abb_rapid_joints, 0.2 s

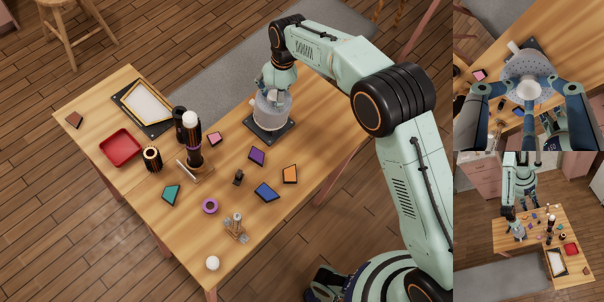R joints 35 43 73 5 58 137, 490 -349 157, 0 0 -100, -100 -10 0, 36, tips 0 -26 145, 24 12 146, -21 14 146. Torso joints 290. Base. Camera 299 296 1084, 21 -40 -89, -87 -50 2
MoveAbsJ [35.2,42.8,73.3,5.0,58.4,136.8], vmax, fine, tool0;
g_MoveTo 35.7;
Set_thumb [0.0,-25.9,145.3];
Set_index [23.8,12.3,145.5];
Set_middle [-20.6,13.8,145.7];
Set_torso [290.2];
Set_base [0.0,0.0,0.0];

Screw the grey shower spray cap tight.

MoveAbsJ [35.4,43.0,72.9,5.0,58.5,152.8], vmax, fine, tool0;
g_MoveTo 20.7;
Set_thumb [0.0,2.8,129.9];
Set_index [-12.7,-7.2,120.6];
Set_middle [13.0,-8.5,119.8];
Set_base [0.0,0.2,0.0];
